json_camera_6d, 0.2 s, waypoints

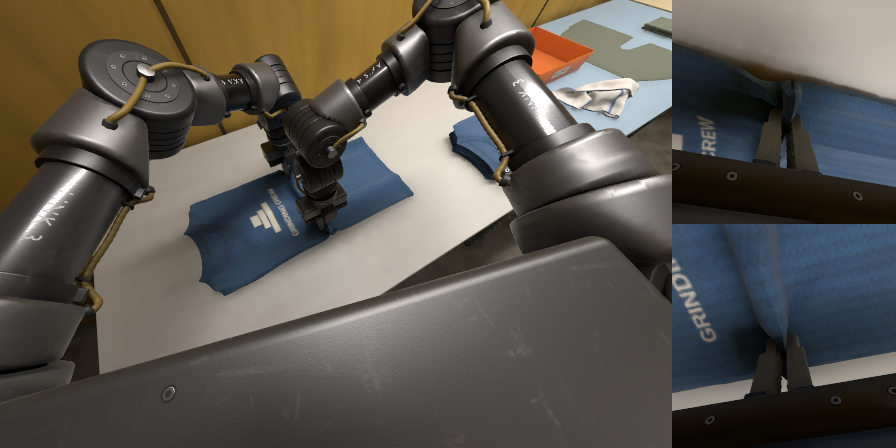R -33 -1 604, 0 50 87, 86 -44 25, 7. L -140 -157 692, 0 50 87, 86 -45 26, 8. Base. Head -15 60. Camera 1350, 0 -50 -87
{"right": {"position": [-0.033, -0.001, 0.604], "rotation": [-0.512, -0.745, 0.427, 0.859, -0.444, 0.255], "gripper": 0.007}, "left": {"position": [-0.140, -0.157, 0.692], "rotation": [-0.514, -0.745, 0.425, 0.858, -0.446, 0.256], "gripper": 0.008}, "base": [0.000, 0.000, 0.000], "head": [-0.263, 1.048]}

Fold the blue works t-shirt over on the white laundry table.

{"right": {"position": [-0.035, -0.008, 0.587], "rotation": [-0.512, -0.745, 0.429, 0.859, -0.445, 0.253], "gripper": 0.005}, "left": {"position": [-0.143, -0.164, 0.676], "rotation": [-0.514, -0.745, 0.425, 0.858, -0.446, 0.256], "gripper": 0.004}, "base": [0.000, 0.000, 0.000], "head": [-0.263, 1.048]}
